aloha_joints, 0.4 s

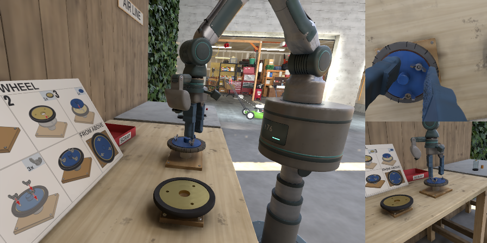R joints -10 45 98 0 37 61, 595 103 934, 0 0 -100, 77 63 0, 40. Torso joints 271. Base. Camera 816 672 1122, -31 -92 -24, -95 31 5
[-0.182, 0.778, 1.714, -0.001, 0.647, 1.068, 0.44, 0.271, 0.000, 0.000, 0.000]

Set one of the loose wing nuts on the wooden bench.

[-0.184, 0.827, 1.710, -0.008, 0.596, 1.143, 0.34, 0.271, 0.000, 0.000, 0.000]
